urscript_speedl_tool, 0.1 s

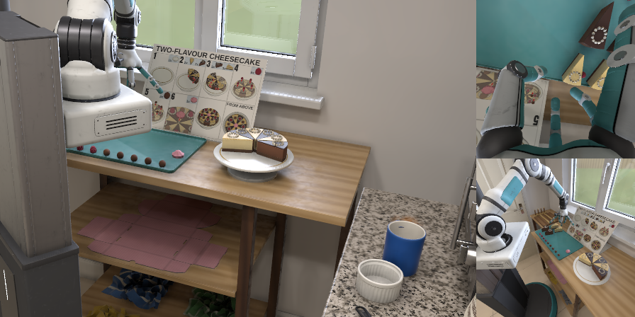R -343 590 1809, -4 99 -11, -50 7 86, 56, tips 0 -36 146, 112 -36 129, 21 29 146, -21 29 147, -113 -37 129. Base. Camera 727, 2 41 91, 100 -6 0

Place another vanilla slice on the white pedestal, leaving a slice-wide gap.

speedl(in_tool([0.132, 0.238, 0.017, 0.14, 0.15, -0.76]), a=5)
rq_move(165)
set_thumb([0.000, 0.000, 0.000])
set_index([0.000, 0.000, 0.000])
set_middle([0.000, 0.000, 0.000])
set_ring([0.000, 0.000, 0.000])
set_little([0.000, 0.000, 0.000])
set_base([0.000, 0.000, 0.00])
